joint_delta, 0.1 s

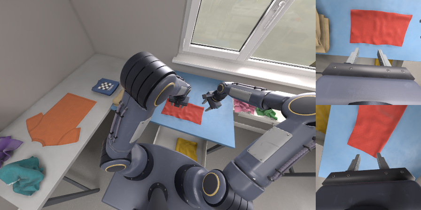R joints 11 46 18 88 -34 49 -97, 547 -174 912, 7 15 -99, 86 50 13, 50. L joints -57 45 -38 105 4 34 22, 458 24 964, 23 0 -97, -1 -100 0, 56. Torso joints 554. Base. Camera 41 21 1556, 53 18 -83, 32 -95 0

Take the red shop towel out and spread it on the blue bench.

R473561515394494592426500 L505517511498507480502500 B500500500
